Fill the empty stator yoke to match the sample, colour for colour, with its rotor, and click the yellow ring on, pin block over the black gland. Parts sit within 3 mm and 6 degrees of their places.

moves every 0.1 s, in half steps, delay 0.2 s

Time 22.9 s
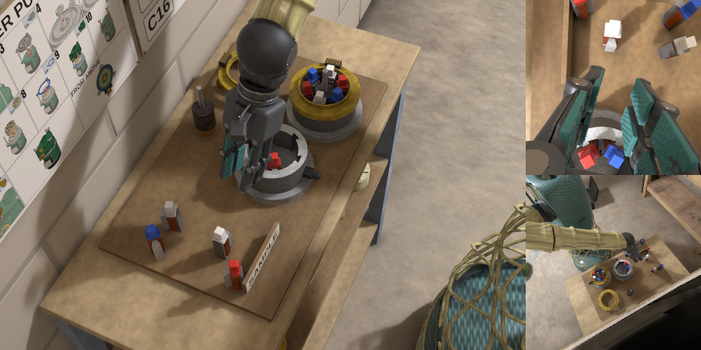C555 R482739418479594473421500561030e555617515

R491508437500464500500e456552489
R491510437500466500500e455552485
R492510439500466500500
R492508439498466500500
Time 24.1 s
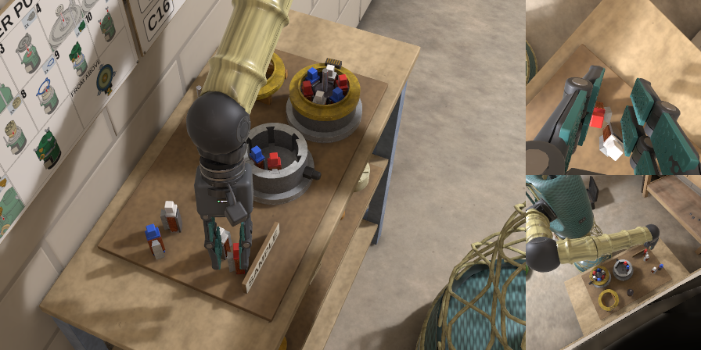C555 R477744386500594466400500502030e531644504

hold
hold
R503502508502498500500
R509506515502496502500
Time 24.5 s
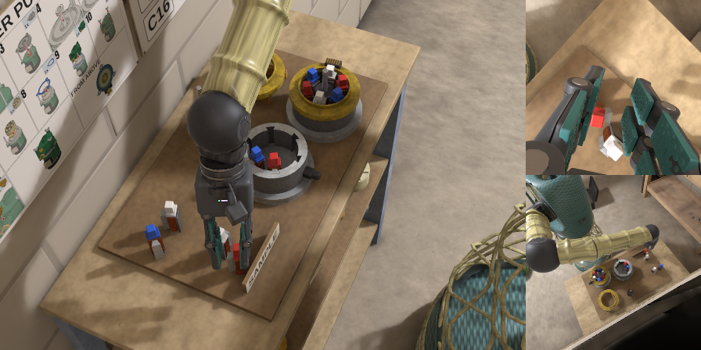C555 R477744386500594465400500502030e531644504

R509512517500494502500
R509518515500494500500
R506524509e496516511
R503526504e492516503
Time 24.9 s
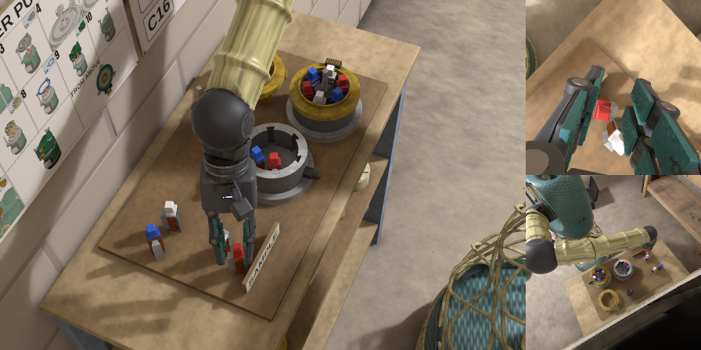C555 R479745389500594466400499499030e532644506

R500520500e494512499
R500512500
R500506500
hold
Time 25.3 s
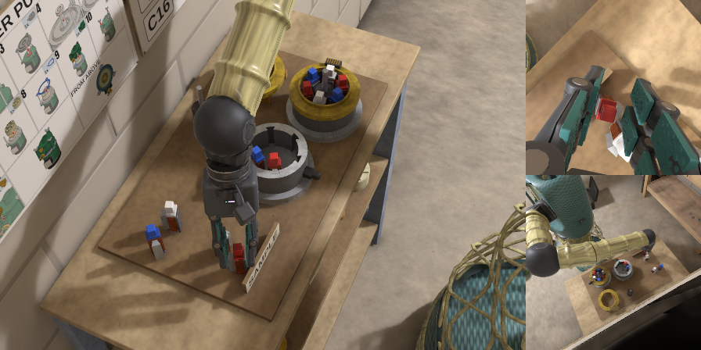C555 R479751390501594466400500498030e530648506

R500500500500500500479
hold
hold
hold
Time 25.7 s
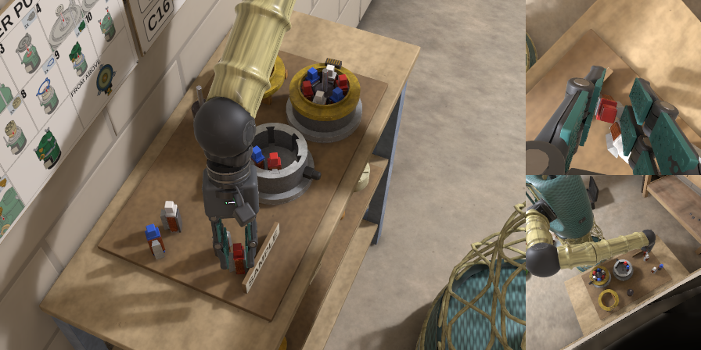C555 R479751390501594466400500498020e530648506

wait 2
R500494500500506500500
R500486500500514500500
R500470498500522500500
R500452498500530500500
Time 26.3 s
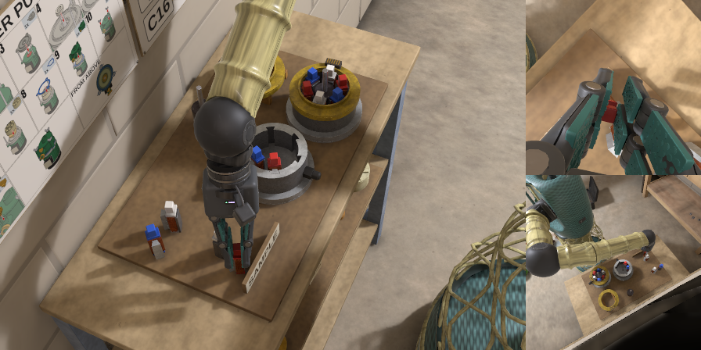C555 R479751390500594466400500500014e531647506

R500436500500534500500
R503428504502536500500e538428487
R504428510500536500500
R503438520500536502500
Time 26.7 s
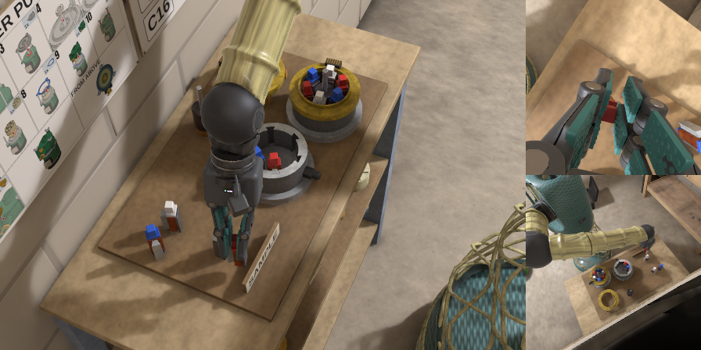C555 R479739390492594467403500524014e538631503

R509456541500536500500
R514470559500536500500
R514482571500536500500e554448519
R514486573502536500500e554452517
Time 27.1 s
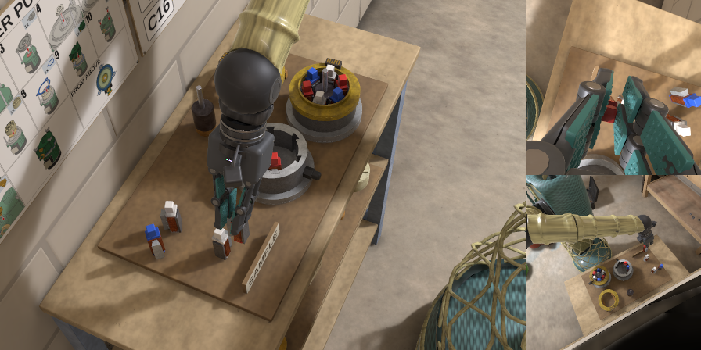C555 R480728396483594471413500550014e550617504

R516490574502536500500
R516490574502536500500
R516488574502536500500
R515490575502536500500e555458503
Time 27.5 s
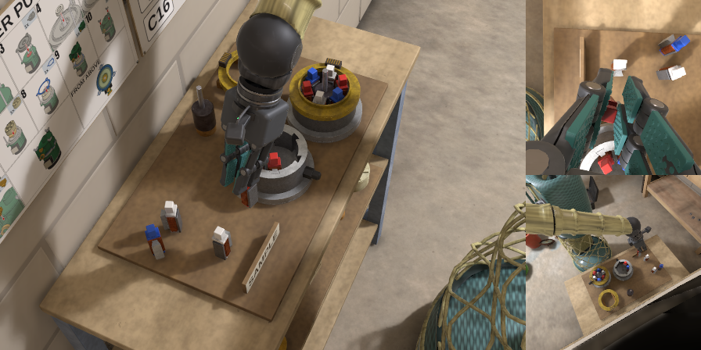C555 R484725413475594477430500572014e562606507

R516492574500536500500
R516496574500536500500
R516498574502536500500
R516498572502536500500e544466485
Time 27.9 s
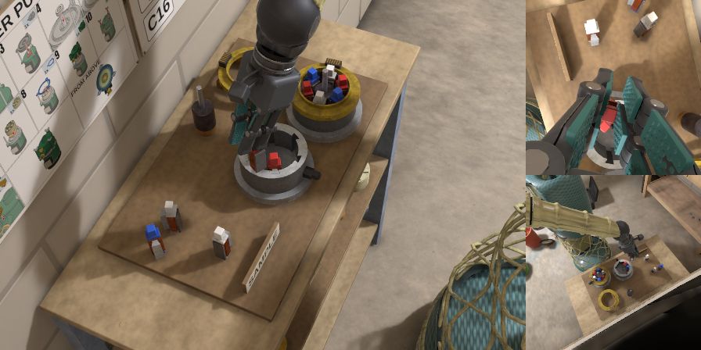C555 R487723429470594484453500588014e574597508

R514502569502536500500
R513510563502536498500
R510520545502532500500
R507528527502524500500
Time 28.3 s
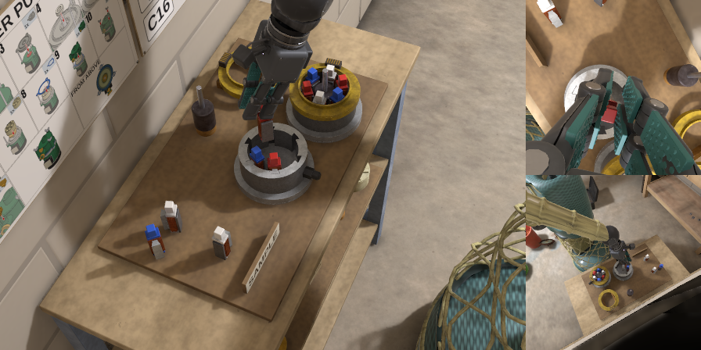C555 R490723443467594492475500597014e581591505

R504528513502514500500
R501520506500508500500
R500510502
hold
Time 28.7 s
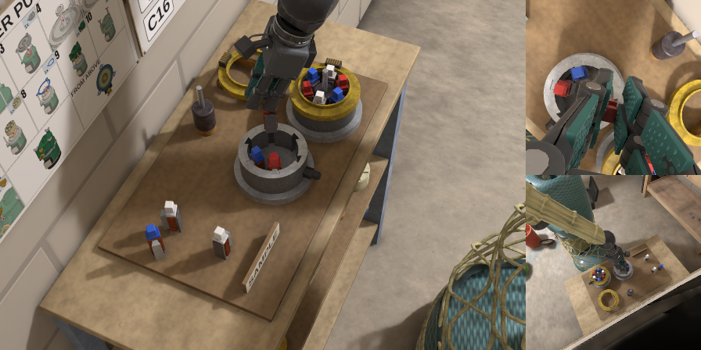C555 R491729451466594499494499600014e582587494

hold
R500502498
R499506496
R499510496
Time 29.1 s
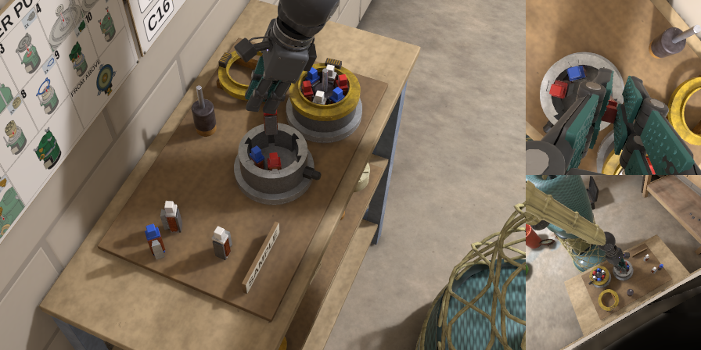C555 R492730451466594499495499600014e582588494

R500514498e489506496
R500518500
R502522502
R502532500
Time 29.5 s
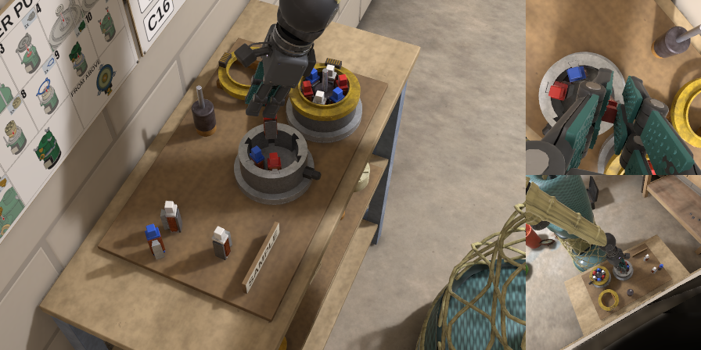C555 R491734450466594499495499600014e579589492

R500542498
R500544500
R500538502
R502526502
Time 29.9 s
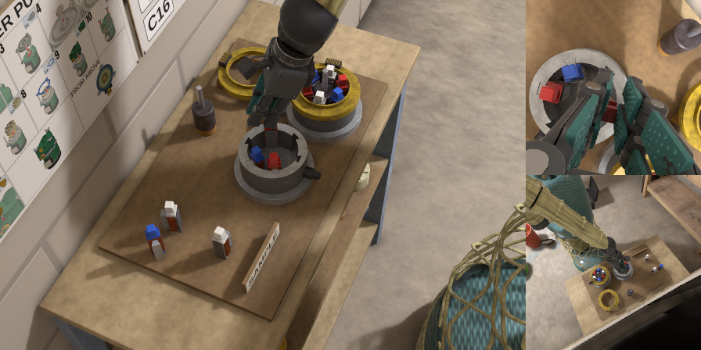C555 R491742451466594499495499600014e574590483

R502514500
hold
R500502500
hold
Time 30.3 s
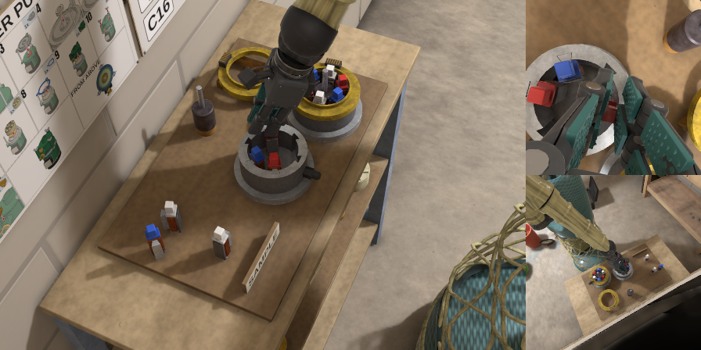C555 R491746451466594499495499600014e572591478

hold
R500502500500500500510
R500502500500500500503
hold
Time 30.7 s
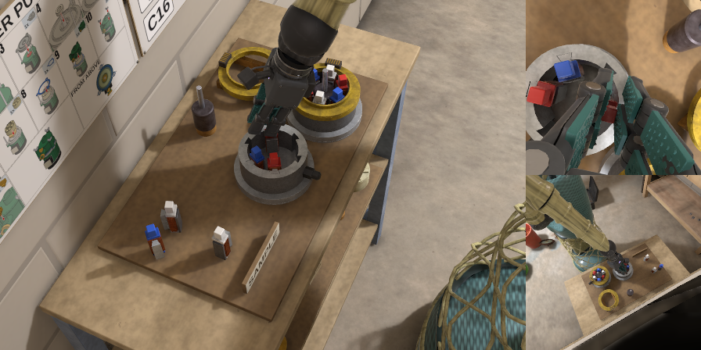C555 R491746451466594499495500600015e571591479

hold
hold
hold
hold
R500490498
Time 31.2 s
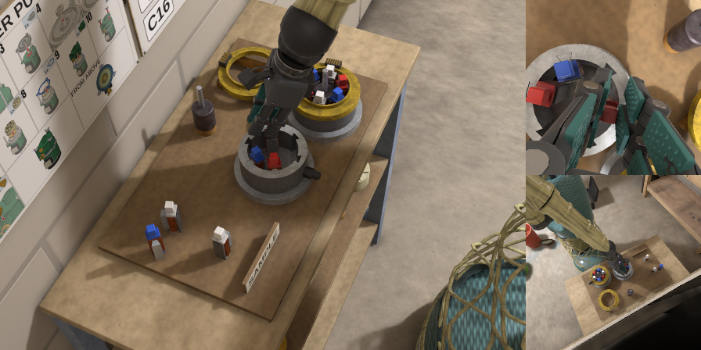C555 R491746451466594499495500600017e571591478

R500480498
R497466496e517496544
R490458491500500500513
R474466476500502500500
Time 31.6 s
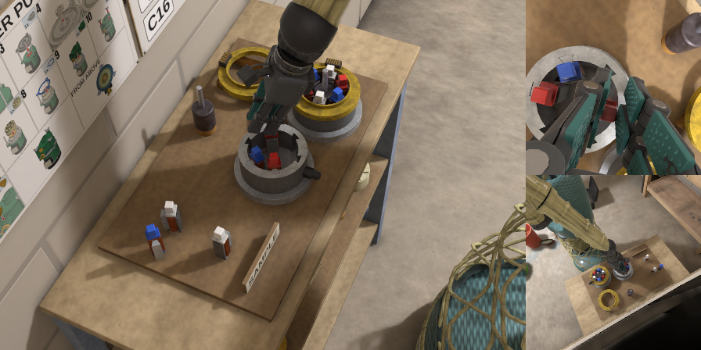C555 R491744451466594499495499600017e573590481

R455482459500504500500
R438498443500506500500
R429506437500508500500e446530458
R426508435500508502500e444534457
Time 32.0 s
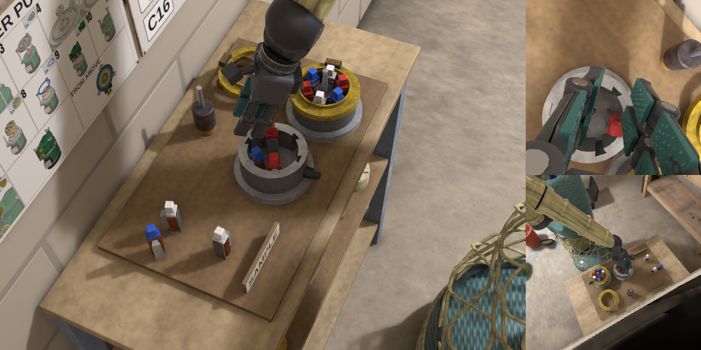C555 R484737444466594500497499600030e573591485

R426510435498506502500e445534452
R428512435498506502500e447536450
R428514435500506502500e449540450
R430514435500506502500e451542449
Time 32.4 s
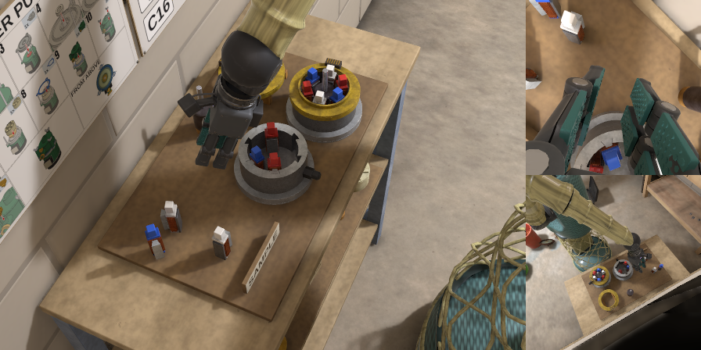C555 R466740428466594502503499600030e558600474

R433512440498506502500
R450510454498504502500
R469508471498504502500
R486502488
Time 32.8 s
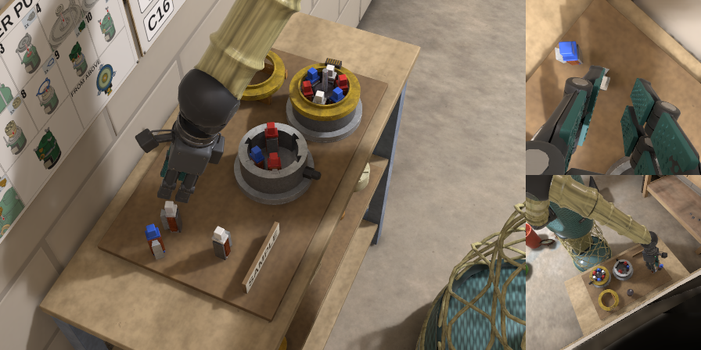C555 R452743416466594503507500600030e548609465

R497500496500500502500
hold
hold
hold
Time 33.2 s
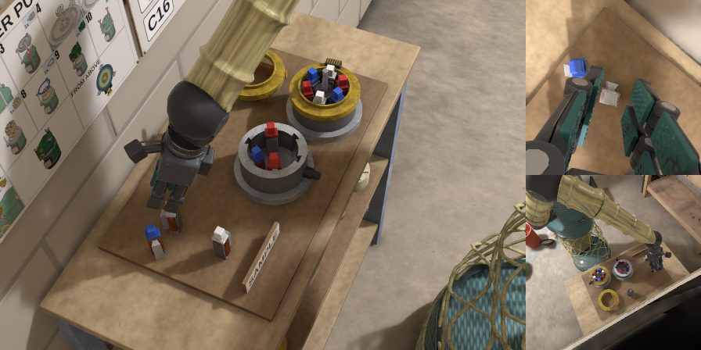C555 R450743414465594503508500600030e547610462

R501500504
hold
R501500504
R501500504
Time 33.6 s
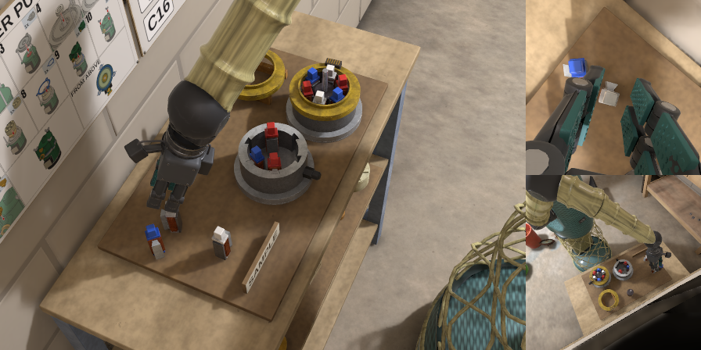C555 R450743414465594503508500600030e547610462

hold
hold
hold
R492506499
R486514500
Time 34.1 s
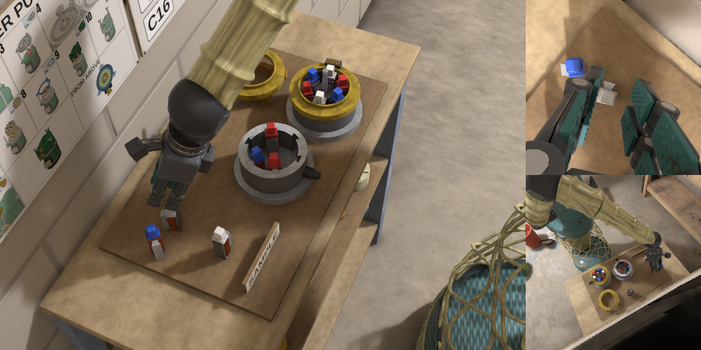C555 R450743415465594503508500600030e547610463

R484524501
R484528501
R492524499
R498516500
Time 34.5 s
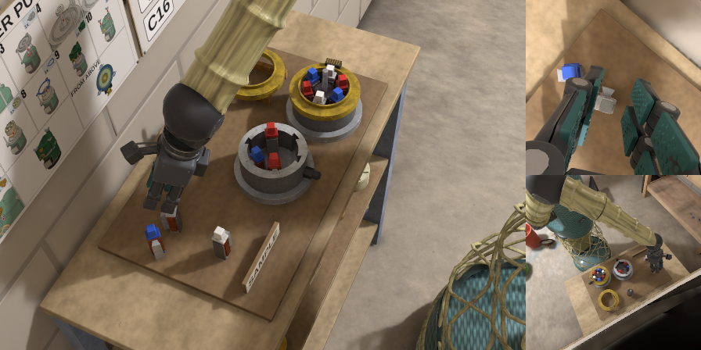C555 R448747415465594503508500600030e544614462

R500506500
hold
R500500500
R500500500500500500478
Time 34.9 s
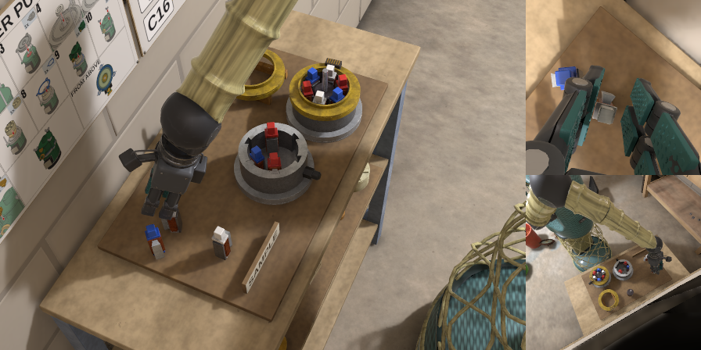C555 R447750415465594503508500600030e543615461

hold
hold
hold
hold
